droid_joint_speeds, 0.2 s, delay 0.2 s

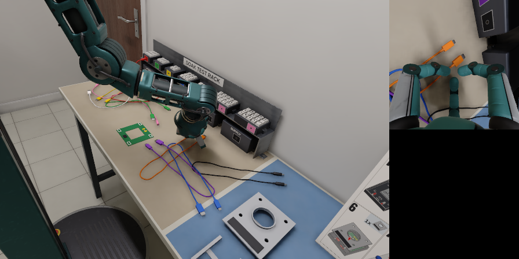R joints 38 13 65 28 -99 1, 442 -143 26, 51 10 -86, 59 -77 26, 17, tips 0 -17 136, 15 8 136, -14 8 136. Torso joints 820. Base. Camera -30 -603 554, 56 57 -60, 76 -64 9

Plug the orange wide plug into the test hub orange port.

[-0.03, 0.10, -0.33, 0.00, 0.22, -0.08, 0.88, 0.000, 0.000, 0.000, 0.000, 0.000, 0.000, 0.000, 0.000, 0.000, 0.000, 0.000, 0.000, 0.00]
